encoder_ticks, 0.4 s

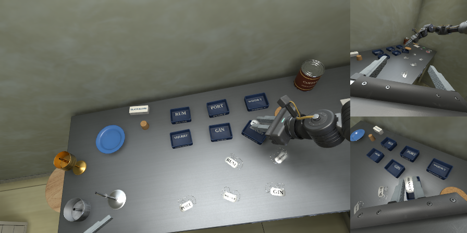R joints 16 77 -24 116 -41 -22 -89, 527 -464 103, 70 16 -70, 22 -97 0, 21. L joints 50 39 -50 99 -43 28 -127, 526 61 205, -2 -99 -12, -100 2 -1, 110. Torso joints 734. Camera 388 -139 814, 44 -18 -88, -63 -76 -17
2225,2927,1775,3363,1587,1795,1034,21,2619,2486,1475,3170,1559,2372,598,110,734

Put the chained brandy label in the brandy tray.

2172,2891,1755,3311,1672,1796,947,17,2619,2486,1475,3170,1559,2372,598,110,734
